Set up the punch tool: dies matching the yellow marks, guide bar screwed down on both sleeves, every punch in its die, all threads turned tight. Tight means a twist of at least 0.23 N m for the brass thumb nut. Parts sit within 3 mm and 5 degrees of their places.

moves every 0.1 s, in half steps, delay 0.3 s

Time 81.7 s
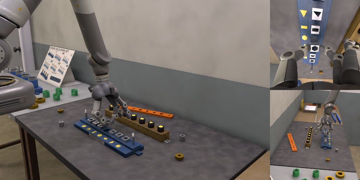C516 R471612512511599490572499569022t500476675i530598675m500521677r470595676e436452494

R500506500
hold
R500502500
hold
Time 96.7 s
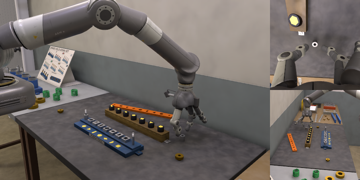C516 R554616502500600500571500570042t500467676i530624657m500532678r470622659e477495469

R500506500
R499516502
R499530502500498500500
R499536502t500505500m500496500r500503498
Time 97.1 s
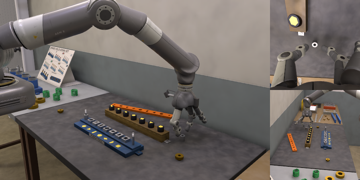C516 R554616502500600500571500570042t500467676i530624657m500532678r470622659e477495469

R500526500t500513500m500488500
R500512500
R501504498t500511500m500488500
Rt500504499i500499501m500496499r500500501
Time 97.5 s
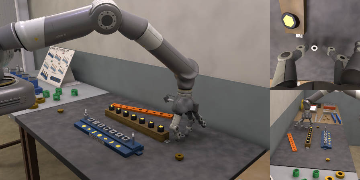C516 R553623503500600500571500571035t500470676i530624657m500528678r470623658e478499470

R500500500t500506498i500496504m500492497r500495505
Rt500508497i500493506m500489496r500493506
Ri500492506m500489496r500491507
Ri500492506m500489496r500491507
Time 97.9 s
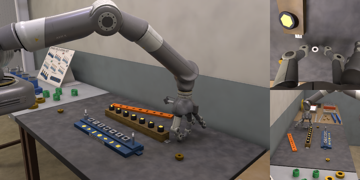C516 R553623503500600500571500571018t500479676i530623658m500520678r470623659e478500470

Ri500492506r500494505
Ri500492505r500497502
Ri500492505m500489496
R500496500i500492505r500499501
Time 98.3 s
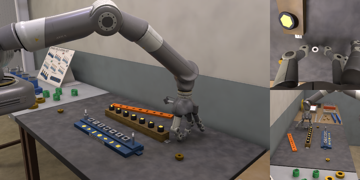C516 R553623503500600500571500571017t500480676i530614665m500519678r470610669e478500470

R498492499i500492505r500497502
R489482495i500492505
R478472490i500491504r500498501
R454464480501500498500
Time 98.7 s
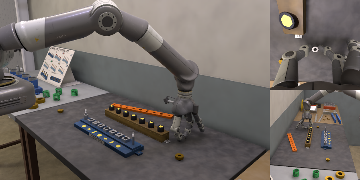C516 R553623503500600500571500571017t500480676i530605671m500519678r470608670e478499470

R432460472i500495502r500499500
R421460467r500497501
R417462465r500496502
R414466466502500501500i500499501r500495503e456426465
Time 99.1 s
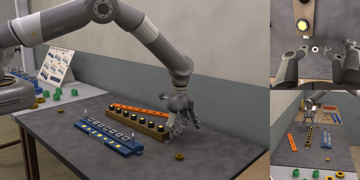C516 R544615499501600500571499571017t500480676i530596675m500519678r470606671e473485466

R413466464r500494503e454430466
R413466464e450434474
R414466466e448438479
R416470467499502502500r500498501e447442481
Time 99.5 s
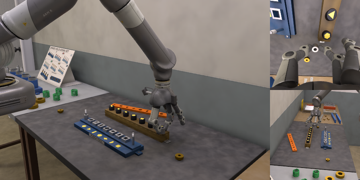C516 R525608491502600501571498571017t500480676i530595676m500519678r470600674e463467459

R421474467
R434484471500500500500r500498501
R452494479
R474504489
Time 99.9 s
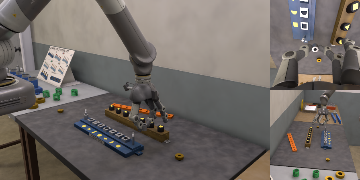C516 R507601483503600501571497570017t500480676i530595676m500519678r470597676e451454455

R493510497
R500510500
R500508500499500502500
hold
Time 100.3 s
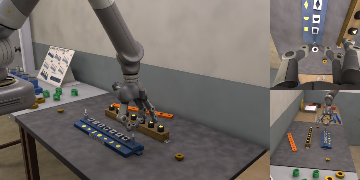C516 R500601480503600501571497570017t500480676i530594676m500519678r470596676e447451454

hold
hold
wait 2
R499500502
R499502502503500499500
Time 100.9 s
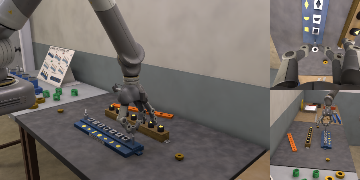C516 R500602480502600501571498570017t500480676i530594676m500519678r470596676e448452454

hold
R500502500
R500504500
R500506500
R500508500
R500508500
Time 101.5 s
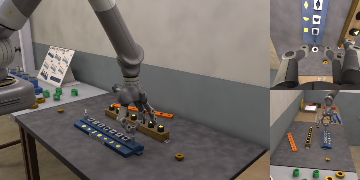C516 R500603480503600502571497570017t500480676i530594676m500519678r470596676e449452453

R500506500
R500504500
hold
hold
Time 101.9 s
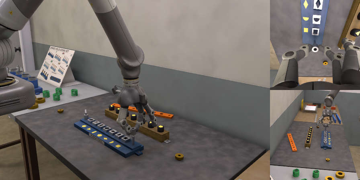C516 R500605480503600502571497570017t500480676i530594676m500519678r470596676e450453454

hold
R500504500
R500510500
R500520500
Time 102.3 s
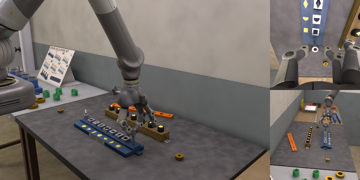C516 R500605480503600502571497570017t500480676i530594676m500519678r470596676e450453454

R500526500
R500528500
R500528500
R500528500
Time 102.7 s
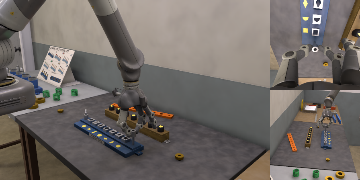C516 R500608480503600502571497570017t500480676i530594676m500519677r470596676e453456455

R500524500t500506498m500492498
R500516500t500502499m500497499
R500508500t500499500m500501500
Rt500498500m500502500
